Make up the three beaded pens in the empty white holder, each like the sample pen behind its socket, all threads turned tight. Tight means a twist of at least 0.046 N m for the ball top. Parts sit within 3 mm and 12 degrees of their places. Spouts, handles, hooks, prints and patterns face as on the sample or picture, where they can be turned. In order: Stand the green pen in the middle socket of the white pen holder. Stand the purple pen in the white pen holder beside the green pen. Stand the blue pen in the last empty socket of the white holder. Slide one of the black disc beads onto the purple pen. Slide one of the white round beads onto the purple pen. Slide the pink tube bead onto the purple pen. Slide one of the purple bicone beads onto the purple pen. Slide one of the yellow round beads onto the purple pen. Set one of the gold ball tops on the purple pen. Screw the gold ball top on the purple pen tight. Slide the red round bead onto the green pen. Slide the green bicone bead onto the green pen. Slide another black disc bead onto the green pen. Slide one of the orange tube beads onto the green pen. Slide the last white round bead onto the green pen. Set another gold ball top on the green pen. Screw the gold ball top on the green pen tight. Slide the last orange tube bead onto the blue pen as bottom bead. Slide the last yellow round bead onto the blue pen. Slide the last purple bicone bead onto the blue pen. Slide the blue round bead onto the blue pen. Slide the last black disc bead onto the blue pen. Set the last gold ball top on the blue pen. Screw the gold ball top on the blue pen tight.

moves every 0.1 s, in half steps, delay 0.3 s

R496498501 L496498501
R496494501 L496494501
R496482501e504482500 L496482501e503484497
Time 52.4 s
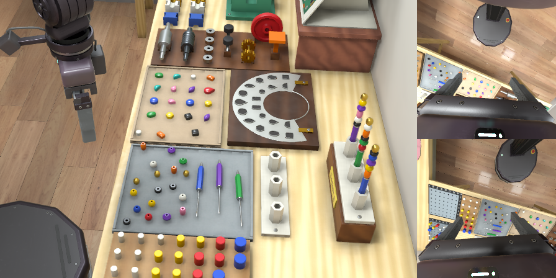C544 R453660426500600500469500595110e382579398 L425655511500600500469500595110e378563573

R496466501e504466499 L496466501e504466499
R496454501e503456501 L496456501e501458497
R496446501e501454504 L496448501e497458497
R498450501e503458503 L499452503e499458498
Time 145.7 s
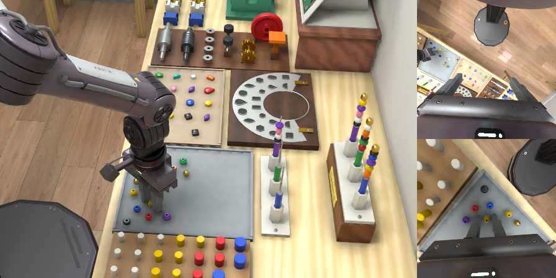C544 R476732438500600500429500571025e439611398 L431632524500600500457500590110e376540579

hold
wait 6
R498482500
R500460502
R514438509
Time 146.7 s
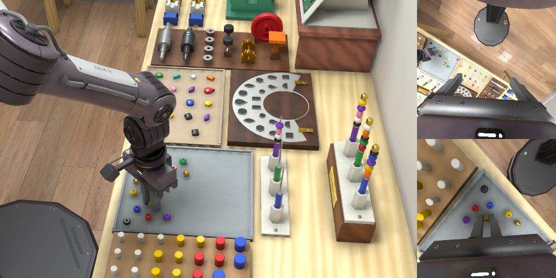C544 R476732438500600500429500571014e439611398 L431632524500600500457500590110e376540579

R533424517
R554430529
R573442539
R581448541
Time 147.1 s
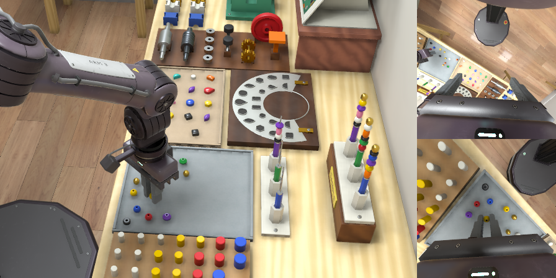C544 R480719440500600500429500571014e436610396 L431632524500600500457500590110e376540579

R581448541
R579448539
R577448540500500498500e554482555
R577448540
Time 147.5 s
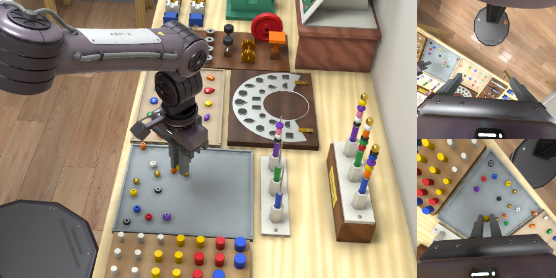C544 R496709447499600500429500571014e447609404 L431632524500600500457500590110e376540579

R579448539
R579450539e551472578
R581450539e549472587
R586458535e546480600
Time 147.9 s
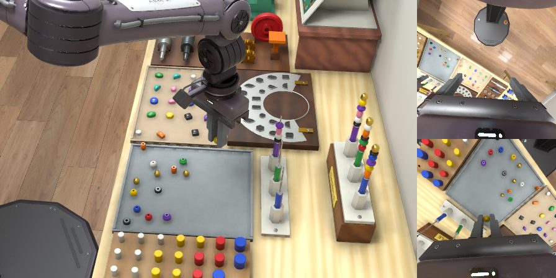C544 R516696457500600500429500571014e458605416 L431632524500600500457500590110e377539579

R581474528e544490619
R566482520e532502603
R543494510e519510582
R519500502e509510549
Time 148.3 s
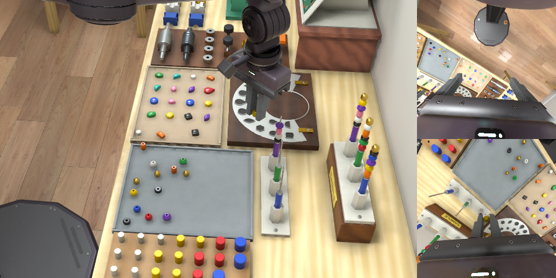C544 R535688465499600500429500570014e469600438 L431632524500600500457500590110e376540579

Re504508518
hold
hold
hold
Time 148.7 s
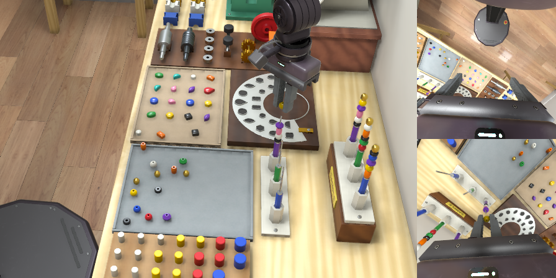C544 R542687466500600500429500570014e471601448 L431632524500600500457500590110e376540579

hold
hold
hold
hold
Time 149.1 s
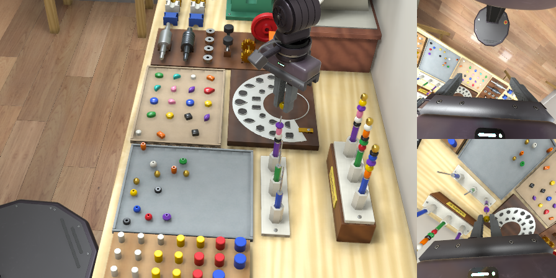C544 R542687466500600500429500571014e471601448 L431632524500600500457500590110e376540579

hold
R494496499
R492496500
hold
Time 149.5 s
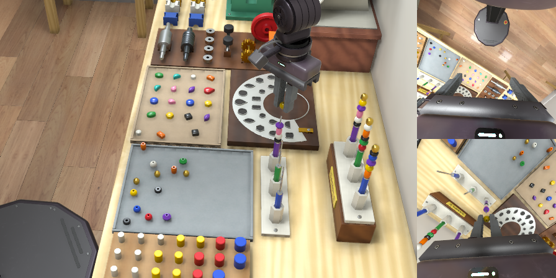C544 R542687466500600500429500571014e471601447 L431632524500600500457500590110e376540579

hold
hold
R494508499
R493520497
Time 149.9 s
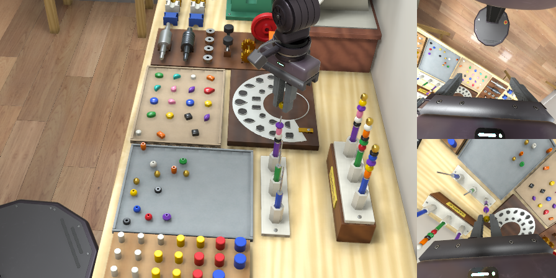C544 R542687466500600500429500571014e471601447 L431632524500600500457500590110e376540579

R494522499
R494518499
R496514501
R496512501
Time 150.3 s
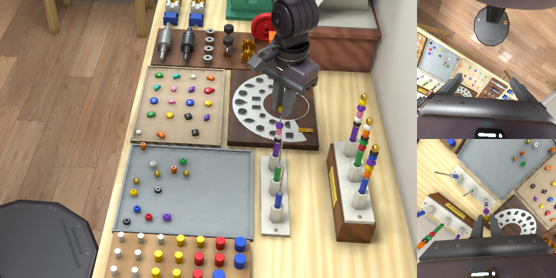C544 R541691466500600500429500571014e471603447 L431632524500600500457500590110e376540579

R494514501
R494514501
R494512501
R494508499
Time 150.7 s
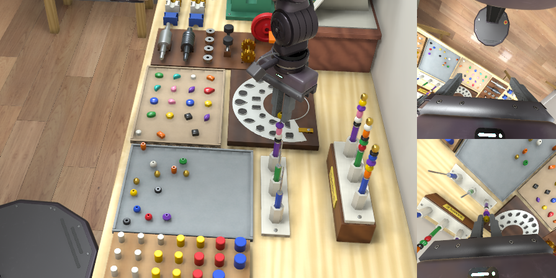C544 R541695466500600500429500571014e471605447 L431632524500600500457500590110e376540579

R494504499
hold
hold
hold
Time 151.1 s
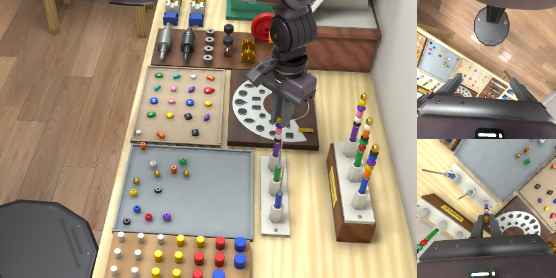C544 R541697466500600500429500571014e471606448 L431632524500600500457500590110e376540579

hold
R496500501500500500511
hold
hold
hold
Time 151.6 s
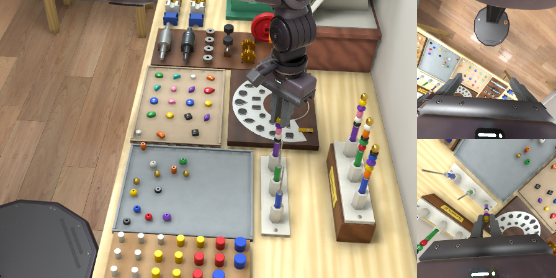C544 R542697466500600500429500571014e471606448 L431632524500600500457500590110e376540579

hold
hold
R494486501
R494470501
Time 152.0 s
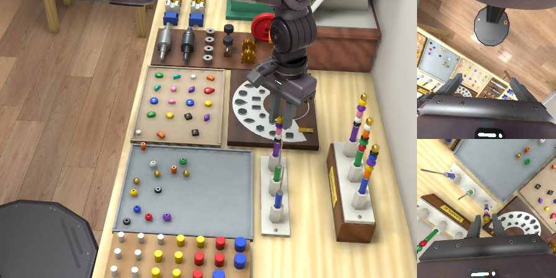C544 R542697465500600500429500571025e471606448 L431632524500600500457500590110e376540579

R485464499500494500500
R472470496500484500500
R462488495500474500500
R456508496500468500500
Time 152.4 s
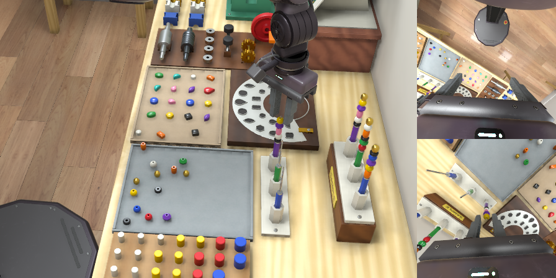C544 R541693466500600500428500569025e471603446 L431632524500600500457500590110e376540579

R454522496500466500500
R452528497500464500500
R452528497500464500500e489498472
R452526497500466500500
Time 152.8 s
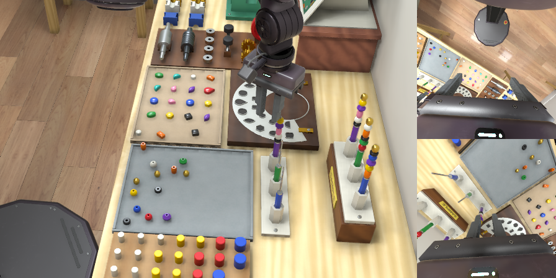C544 R532694464500600500414500551025e467601434 L431632524500600500457500590110e376540579

R452526497500466500500
R454528494500466500500
R454526494500466500500
R454526494500464500500
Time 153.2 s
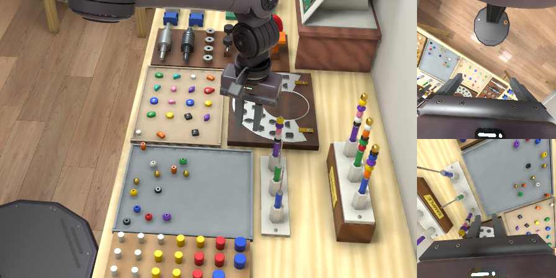C544 R522701463500600500403500525025e464601427 L431632524500600500457500590110e377539579

R454526494500464500500e486518476
R454526496500466500500
R454524496500466500500
R456524496500466500500
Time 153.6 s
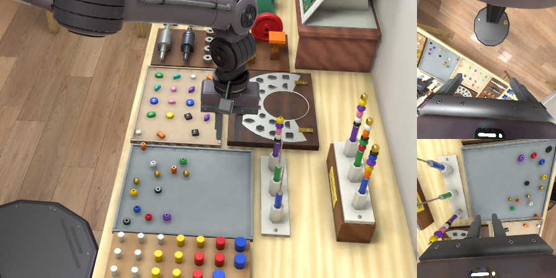C544 R511708462500600500400500495025e461603420 L431632524500600500457500590110e376540579

R454528494500466500500
R454528496500466500500
R454532494500466500500e491520486
R456536496500466500500e491522488 Le505498497
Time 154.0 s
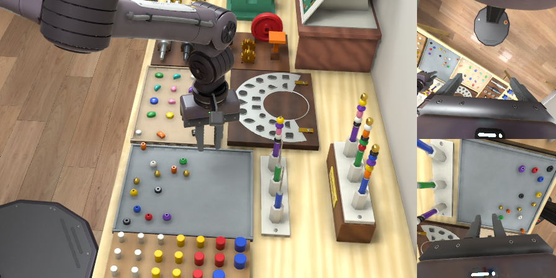C544 R502714461500600500405500468025e458605415 L431632524500600500457500590110e376540579

R464536496500472500500e492522494
R477534499500482500500e498520499
R487526499500492500500
R494510501
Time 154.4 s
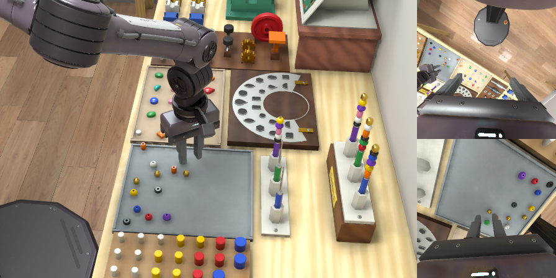C544 R494721460500600500414500448025e455610412 L431632524500600500457500590110e376539579

R496500501
hold
hold
hold
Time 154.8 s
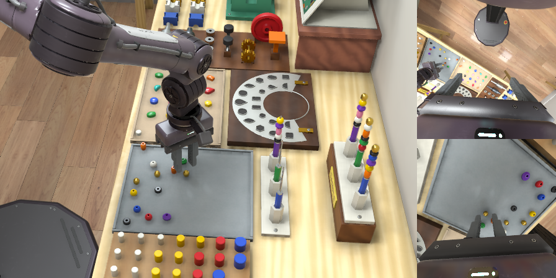C544 R493725460500600500416500445025e455611412 L431632524500600500457500590110e376540579

hold
hold
hold
R500498502
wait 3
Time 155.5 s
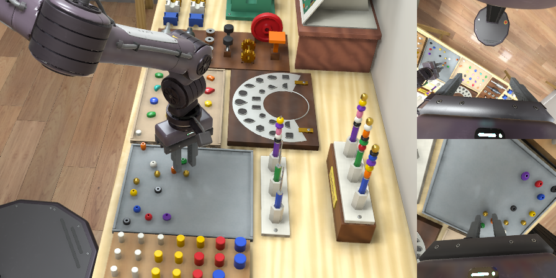C544 R493725460500600500416500446025e455611413 L431632524500600500457500590110e376540579

R500512502
R504524501
R502528501
R498524500
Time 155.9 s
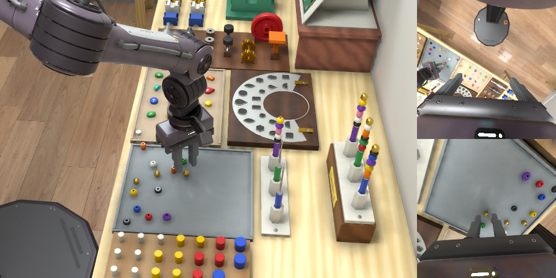C544 R493727460500600500416500445025e456612413 L431632524500600500457500590110e376540579

R498514500
hold
R496498501
R496498501500500500482
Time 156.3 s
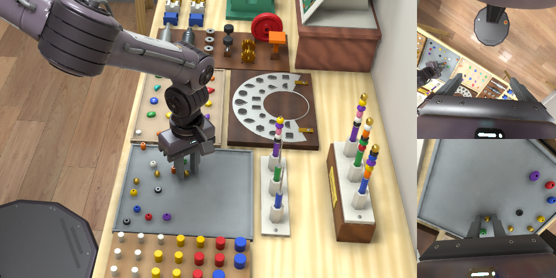C544 R494732460500600500416500445025e457614416 L431632524500600500457500590110e376540579

hold
R498498500
hold
hold
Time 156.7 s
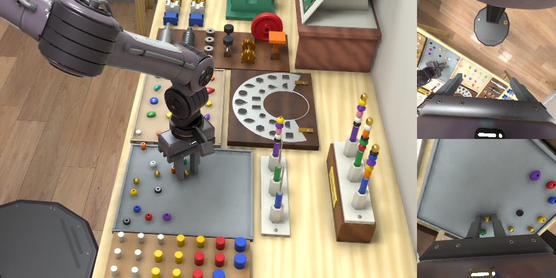C544 R494732460500600500416500445025e457614416 L431632524500600500457500590110e376540579

hold
hold
hold
hold
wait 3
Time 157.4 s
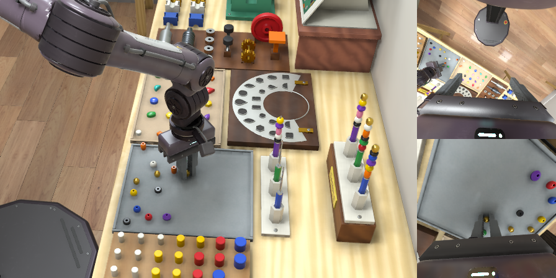C544 R494732460500600500416500445012e457614416 L431632524500600500457500590110e376540579

R498482500
R500460500500498498500
R509438502500490500500
R522424505500482500500
R533430509500474500500
R541446507498466500500e515476519
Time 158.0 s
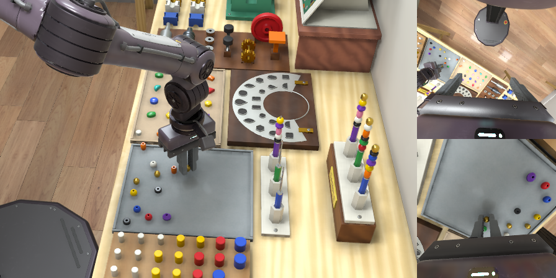C544 R495724460500600500418500443012e456611413 L431632524500600500457500590110e376540579

R543456508498464500500
R545456508500464500500
R543456507500466500500
R543456507500466498500
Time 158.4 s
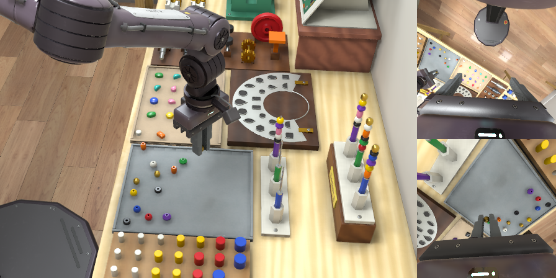C544 R505710462500600500437500422012e458606415 L431632524500600500457500590110e376540579

R543456508500464498500
R543456507500464500500
R541456509500466500500
R543456508500466500500
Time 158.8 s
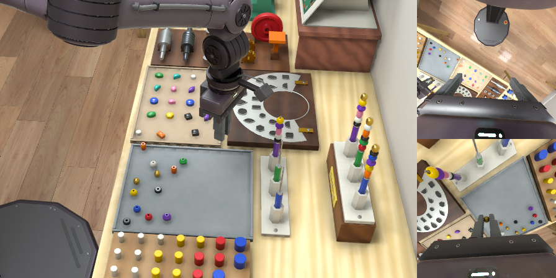C544 R514702463500600500457500410012e461603420 L431632524500600500457500590110e376540579

R545458508500464500500
R549460507500464498500
R555468506498466499500
R561476504498468500500
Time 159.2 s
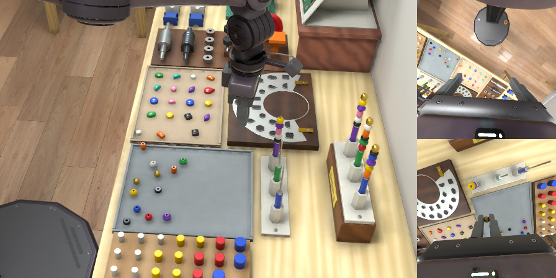C544 R525693464500600500483500401012e464599428 L431632524500600500457500590110e376540579

R552486504500474500500
R538494504500484498500
R519498502500492498500
hold
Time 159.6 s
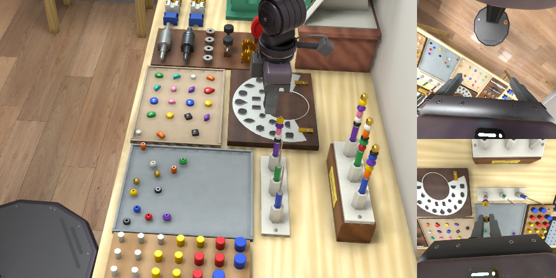C544 R539688466500600500508500400012e469598442 L431632524500600500457500590110e376540579

hold
R494496499
hold
hold
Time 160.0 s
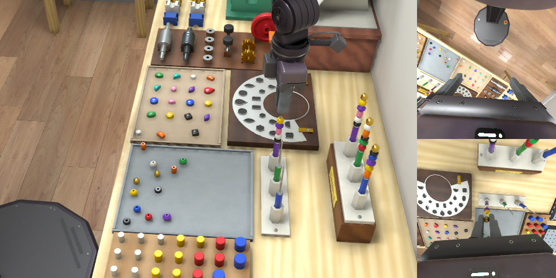C544 R541688466500600500511500401012e470599446 L431632524500600500457500590110e376540579

hold
hold
hold
hold
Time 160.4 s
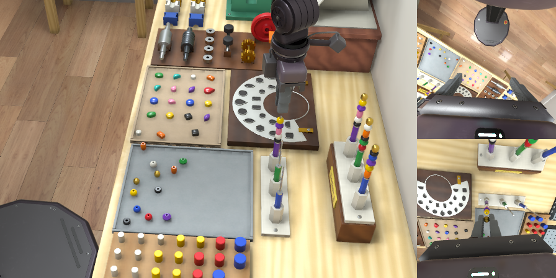C544 R541688466500600500511500401012e470599446 L431632524500600500457500590110e376540579

R492496500
hold
R494498499
hold
hold
